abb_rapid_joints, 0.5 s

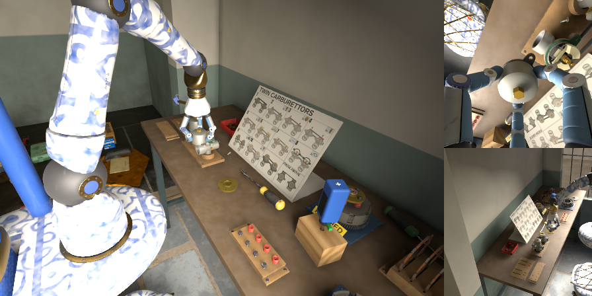R joints -25 18 5 107 -2 53 31, 435 214 997, 3 2 -100, 100 0 3, 50, tips 0 -32 145, 28 17 145, -29 17 146. Torso joints 537. Base. Camera 118 -483 1410, 44 73 -52, 86 -50 2
MoveAbsJ [-25.4,18.2,5.1,107.3,-2.0,52.6,31.2], vmax, fine, tool0;
g_MoveTo 50.1;
Set_thumb [0.0,-32.3,145.4];
Set_index [28.3,16.6,145.5];
Set_middle [-29.5,16.7,145.7];
Set_torso [537.2];
Set_base [0.0,0.0,0.0];

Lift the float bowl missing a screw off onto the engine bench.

MoveAbsJ [-24.0,20.3,4.2,122.5,-2.5,35.8,29.7], vmax, fine, tool0;
g_MoveTo 34.9;
Set_thumb [0.0,-6.3,134.4];
Set_index [-3.6,-1.5,128.5];
Set_middle [4.6,-1.3,127.7];
Set_base [0.0,0.1,0.0];
